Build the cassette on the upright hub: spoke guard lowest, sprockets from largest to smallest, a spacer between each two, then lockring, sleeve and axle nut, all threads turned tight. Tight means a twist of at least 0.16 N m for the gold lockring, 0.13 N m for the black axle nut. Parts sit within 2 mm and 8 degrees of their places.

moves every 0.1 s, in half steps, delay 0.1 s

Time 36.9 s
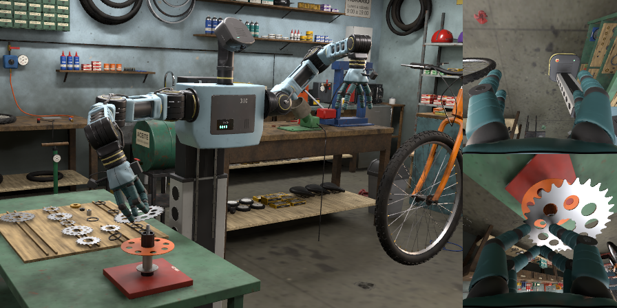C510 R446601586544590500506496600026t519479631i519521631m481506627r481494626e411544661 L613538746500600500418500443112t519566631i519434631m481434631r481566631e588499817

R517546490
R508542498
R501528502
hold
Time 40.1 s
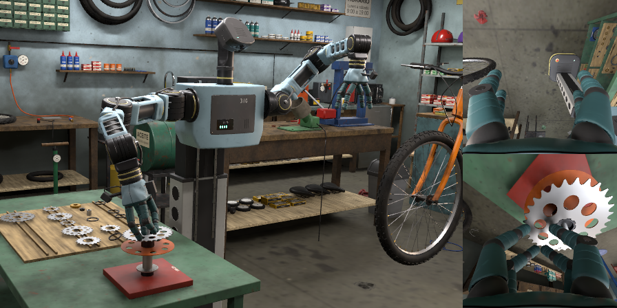C510 R450611584532595496512500599027t519478631i519521631m481517630r481483630e414546659 L612538746500600500418500443112t519566631i519434631m481434631r481566631e588499817

Rt500497500i500504500
R499498503i500504500
Ri500505500
hold
R501496502i500505501
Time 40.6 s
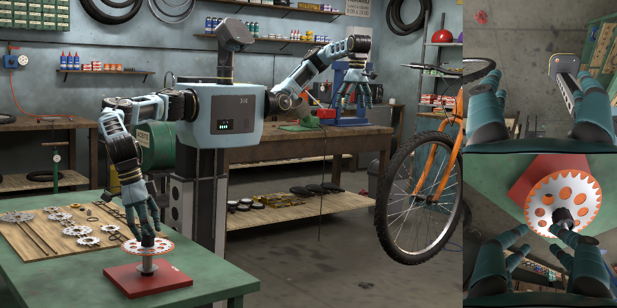C510 R450611584532595496512500599031t519475631i519523630m481524631r481476631e414546659 L612538746500600500418500443112t519566631i519434631m481434631r481566631e588499817

R500494500i500505501
R500486500i500505501
R501476502i500505501
R501464502i500502501
R499456503i500499500
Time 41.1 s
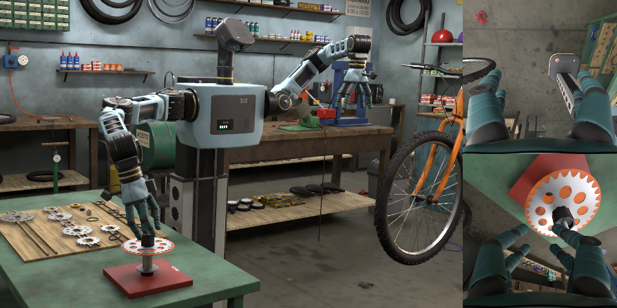C510 R450609584532595496512500599035t519475631i519527631m481524631r481476631e414545659 L613538746500600500418500443112t519566631i519434631m481434631r481566631e588499817

R499454503i500497500
R499456503
R499470503
hold
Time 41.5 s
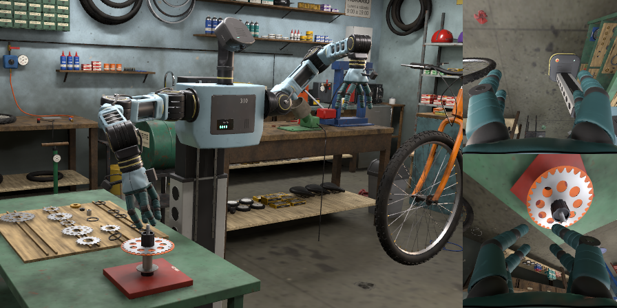C510 R450602584532595496512500599033t519475631i519525631m481524631r481476631e413543660 L612538747500600500418500443112t519566631i519434631m481434631r481566631e588499817

hold
hold
hold
Rt500494502i500506502m500506502r500494502
Rt500481503i500519503m500520503r500480503
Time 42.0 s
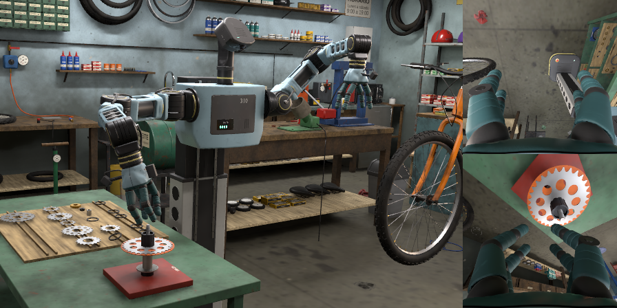C510 R450600584532595496512500599035t519474632i519525632m481525631r481475632e413543660 L613538746500600500418500443112t519566631i519434631m481434631r481566631e588499817

Rt500471502i500533501m500533502r500467502
Rt500467498i500535498m500535498r500465498
Rt500477497
Ri500513497r500487497
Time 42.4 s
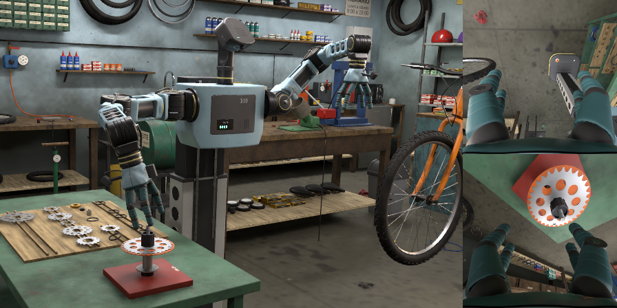C510 R450600584532595496512500599106t519438632i519561633m481561633r481439633e413543660 L613538746500600500418500443112t519566631i519434631m481434631r481566631e588499817

Rt500496499
hold
R499498505t500505500i500495500m500494500r500505500
R491498520500498500500t500512500i500489500m500488500r500511500
R481498539500494500500t500511500i500489500m500488500r500511500
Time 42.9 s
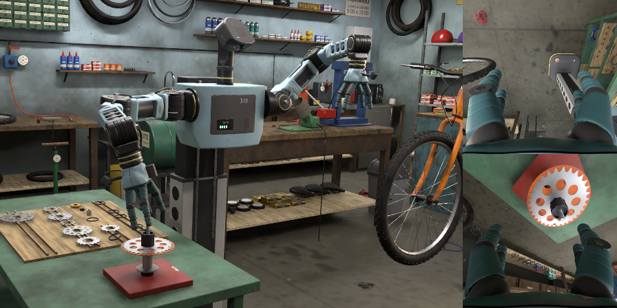C510 R450601584532595496512500599108t519438632i519563632m481562631r481437632e412543660 L613538746500600500418500443112t519566631i519434631m481434631r481566631e588499817

R471498564500488500500t500510499i500490499m500489499r500510499
R461500584501484502500t500511499i500490499m500489499r500510499
R450500604501480502500t500511495i500489497m500489494r500511498
R444502617503478501500t500513488i500488491m500487488r500512491
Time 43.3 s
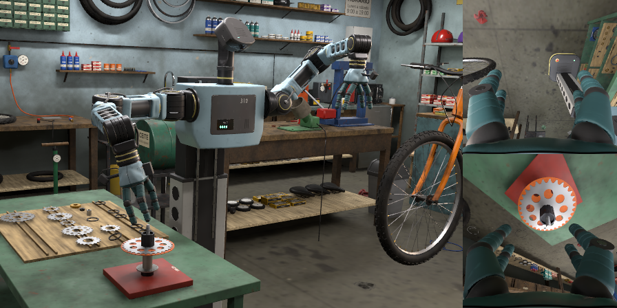C510 R445601594531595498506500600079t519453631i519549631m481547631r481451631e401543669 L612538746500600500418500443112t519566631i519434631m481434631r481566631e588499817

R440502626503476501500t500516483i500485485m500483483r500515485
R440506626503476501500t500514485i500485483m500486485r500515483
R442516625504476502500t500510490i500488487m500490489r500512487e440506599 Le502500499
R443530623505476501500t500503496i500492491m500496495r500508491e451510594
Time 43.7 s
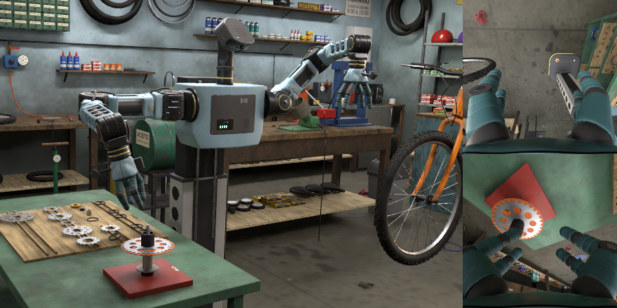C510 R435601614530595502493500600043t519472613i519531616m481529614r481469616e388543686 L612538747500600500418500443112t519566631i519434631m481434631r481566631e588498817

R447548618505476501500t500502498i500497497m500498498r500503497
R446564613504476500500i500498498m500498498r500502498
R449572610503476501500t500502498i500497499m500496498r500503499
R449576610503474501500t500500499i500499499m500499499r500501499e481498581
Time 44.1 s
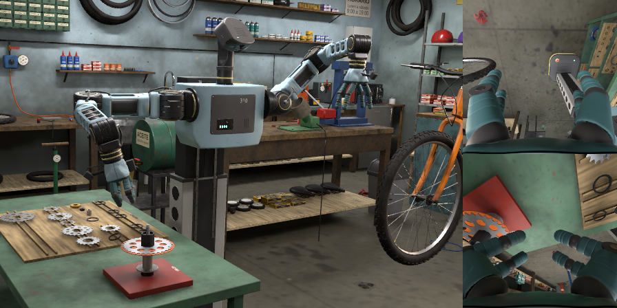C510 R425611636529595508478499598034t519475609i519525610m481525610r481475610e382544701 L613538746500600500418500443112t519566631i519434631m481434631r481566631e588499817

R449578610504474502500e485496576
R448578608504476502500t500499501e488496570
R452574603503478501500e492494565
R455570597501478502500e494494557
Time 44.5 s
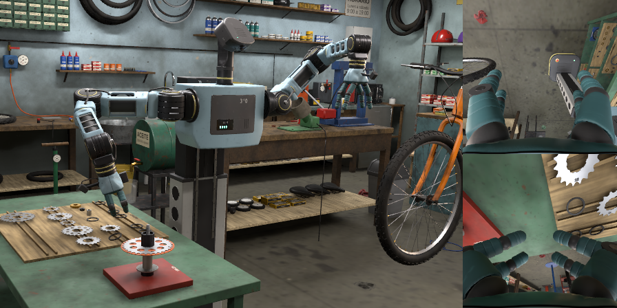C510 R418623651526596512466497594034t519475609i519525610m481525610r481475610e380543713 L612538747500600500418500443112t519566631i519434631m481434631r481566631e588499817

R461564584501480502500e496496544
R468560568501484502500e499496529
R478554548501488502500e499500510
R487548529501490502500e500504496
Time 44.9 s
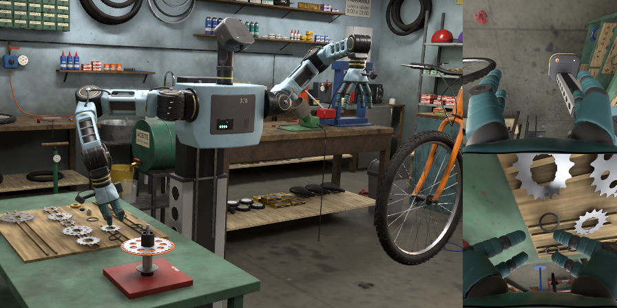C510 R411634665525596515456497590034t519474610i519525610m481525610r481475610e379542719 L612538747500600500418500443112t519566631i519434631m481434631r481566631e588499817

R492532514e499504491
Re499502494
hold
R501500502
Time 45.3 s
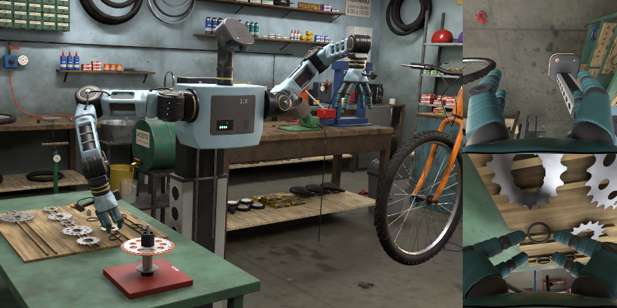C510 R410639667523596517453496588034t519474610i519525610m481525610r481475610e379543718 L612538747500600500418500443112t519566631i519434631m481434631r481566631e588499817

hold
hold
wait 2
R499500498
hold
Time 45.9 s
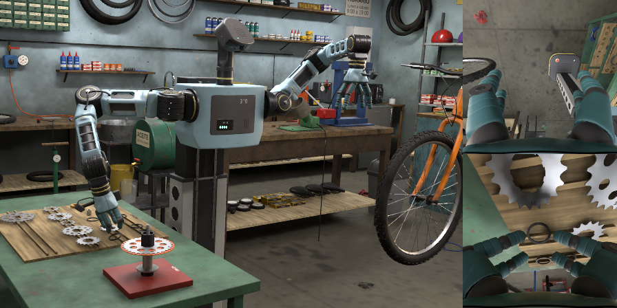C510 R410639667523596517453496588034t519474610i519525610m481525610r481475610e379543718 L612538747500600500418500443112t519566631i519434631m481434631r481566631e588499817

hold
R500500500
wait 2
R504510502499496498500
R505522504500494496500
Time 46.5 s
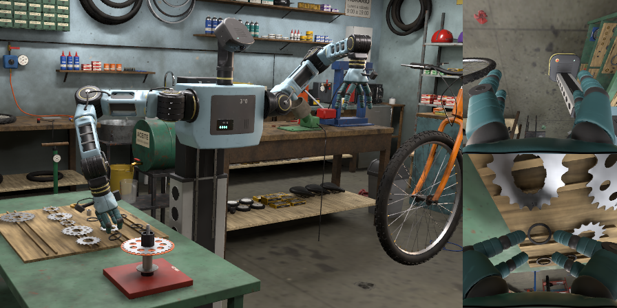C510 R410640667523596517453496588034t519474610i519525610m481525610r481475610e379543718 L612538747500600500418500443112t519566631i519434631m481434631r481566631e588499817

R508532505500492493500
R508534505
R508528505500496496500e502514487
R508522505e501514495
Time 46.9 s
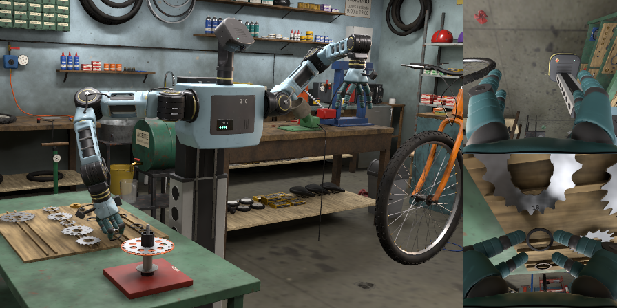C510 R412645668526595518449498586034t519474610i519525610m481525610r481475610e379545715 L612538747500600500418500443112t519566631i519434631m481434631r481566631e588499817

hold
hold
hold
R499502503t500505500i500496499m500496499r500504499
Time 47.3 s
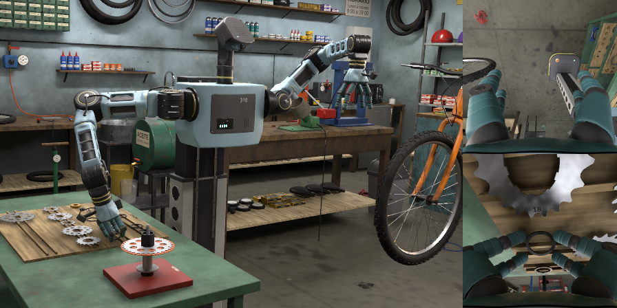C510 R412646668526595517449498586034t519475609i519525610m481525610r481475610e380546715 L613538747500600500418500443112t519566631i519434631m481434631r481566631e588498817

hold
Rt500505500i500495500m500495500r500504500
Rt500505500i500495500m500495500r500505500
Rt500505500i500495500m500495500r500505500
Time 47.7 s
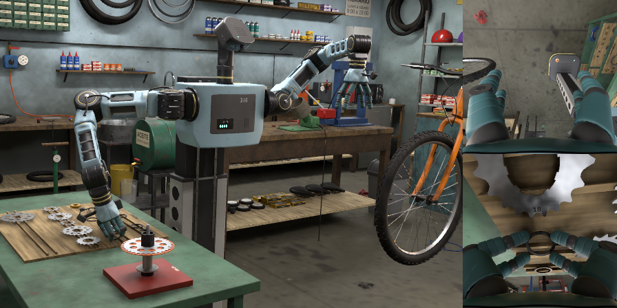C510 R412647668526595517449498586022t519481609i519520609m481520609r481479609e380546715 L613538747500600500418500443112t519566631i519434631m481434631r481566631e588498817

Rt500505500i500495500m500495500r500505500
Rt500505500i500495500m500495500r500505500
Rt500499500i500495500m500500499r500500499
Rt500501499i500498498m500497498r500503498
Rt500503497i500496496m500494496r500505496
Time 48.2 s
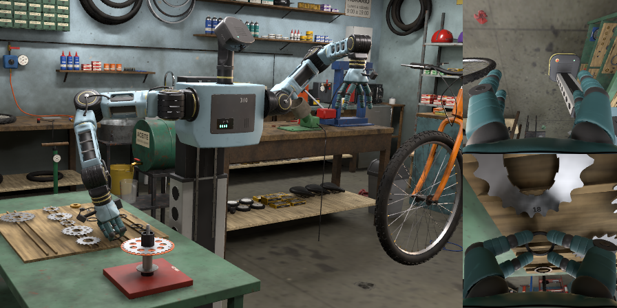C510 R412647668526595518449498586016t519484609i519516610m481518610r481482610e380546715 L613538747500600500418500443112t519566631i519434631m481434631r481566631e588498817

Rt500503498i500497497m500495497
hold
hold
R501496502
R501490502
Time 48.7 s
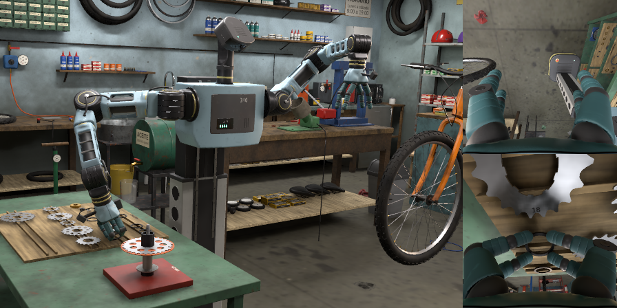C510 R412647668526595518449498586016t519484609i519516609m481518609r481482610e380546715 L612538747500600500418500443112t519566631i519434631m481434631r481566631e588498817

R500484500
R500478500
R498474501
R499472503
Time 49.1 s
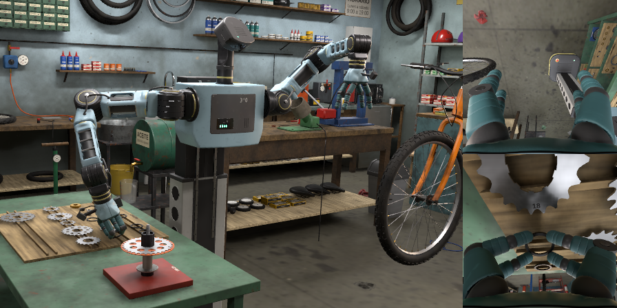C510 R412644668526595518449498586016t519484609i519516609m481518610r481482610e379545716 L612538747500600500418500443112t519566631i519434631m481434631r481566631e588498817

R499478503
hold
R500496500
hold
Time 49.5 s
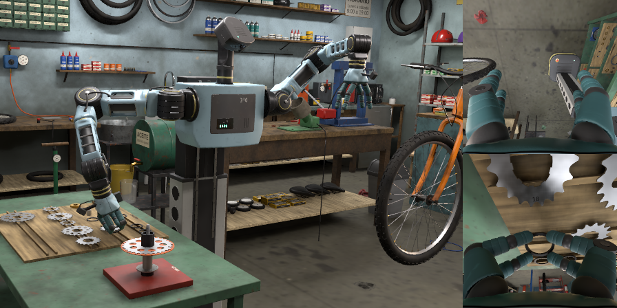C510 R412641668526595518449498586016t519484609i519516609m481518610r481482610e379544718 L612538747500600500418500443112t519566631i519434631m481434631r481566631e588498817

hold
R507488489
R514478473499500503500
R524462453498500504500e501500474
R531452439496500505500e503504466
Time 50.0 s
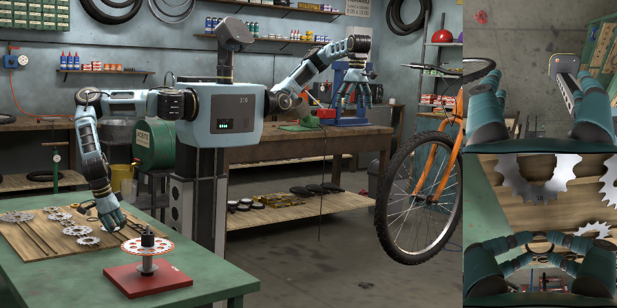C510 R413639665526595518449498586016t519484609i519516609m481518610r481482610e379543715 L612538747500600500418500443112t519566631i519434631m481434631r481566631e588498817

R538440424496500505500e503504459
R546430412494500506500e507504445
R548426404494500506500e511504433
R549422403495500508500e516506425
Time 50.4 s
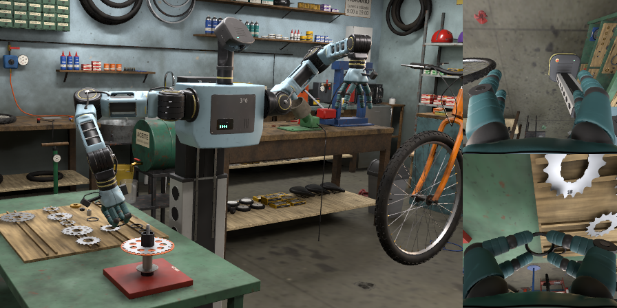C510 R419629653523596515449498586016t519484609i519516609m481518610r481482610e380544707 L612538747500600500418500443112t519566631i519434631m481434631r481566631e588499817

R548422401495500508500
R549422403495500508500
R548426404494500506500
R549432406494500506500
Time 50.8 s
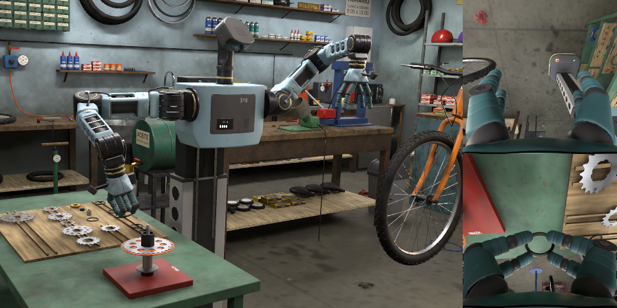C510 R427616636518597513449498586015t519484608i519516609m481518610r481482610e384544693 L612538746500600500418500443112t519566631i519434631m481434631r481566631e588498817

R549444403494500506500
R554456398494500506500
R555472393492500507500
R555484393492500507500
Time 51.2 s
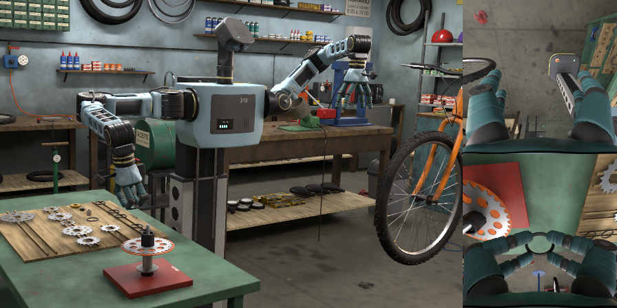C510 R436607619515598511449499586015t519484608i519516609m481518610r481482610e393543678 L613538746500600500418500443112t519566631i519434631m481434631r481566631e588498817

R550492400492500507500
R546498412494500506500
R538508426494500506500
R530520440
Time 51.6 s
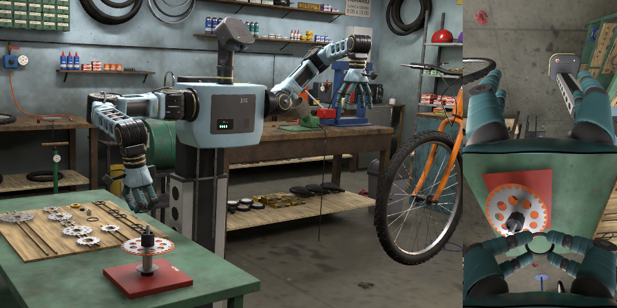C510 R444606602512599508449499586015t519484608i519516609m481518610r481482610e406543665 L613538746500600500418500443112t519566631i519434631m481434631r481566631e588498818

R521536457493500504500
R513546471
R505548485495500503500e521506485
R499544494
